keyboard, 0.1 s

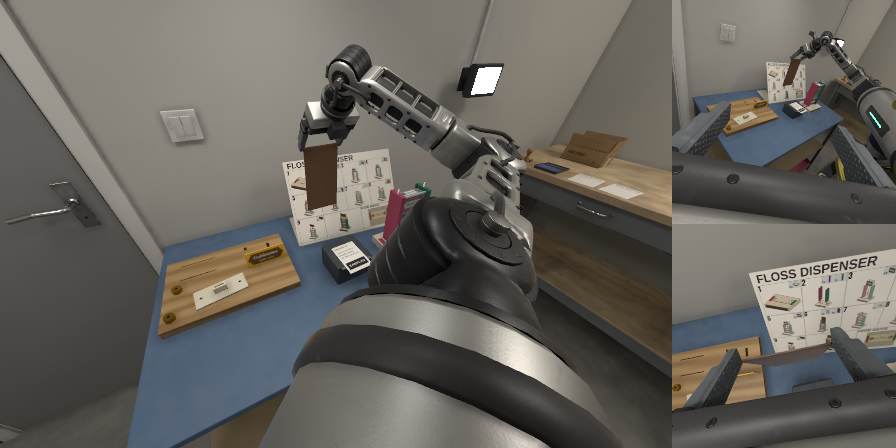R -39 180 590, -30 76 58, 89 1 45, 97. L -406 62 -176, 34 16 93, 94 -7 -33, 110. Base. Head -66 37. Camera 559, 0 60 80, 100 0 0

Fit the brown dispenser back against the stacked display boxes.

R> d21 r7 w5 x5
